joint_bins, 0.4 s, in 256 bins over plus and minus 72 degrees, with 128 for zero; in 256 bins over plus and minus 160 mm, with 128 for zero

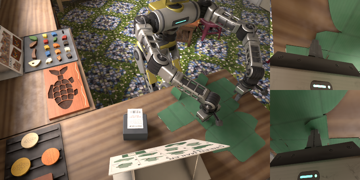R joints 86 18 -105 50 112 -69 24, 582 -111 20, -2 25 -97, 6 -97 -25, 0. L joints 84 20 -96 60 -91 80 -136, 565 139 26, 1 0 -100, 7 -100 0, 0. Torso joints 283. Base. Camera 854 -690 867, -57 30 -77, 46 89 0

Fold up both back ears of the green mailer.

128 128 128 128 128 128 128 12 125 127 127 125 127 125 127 0 128 128 128 128
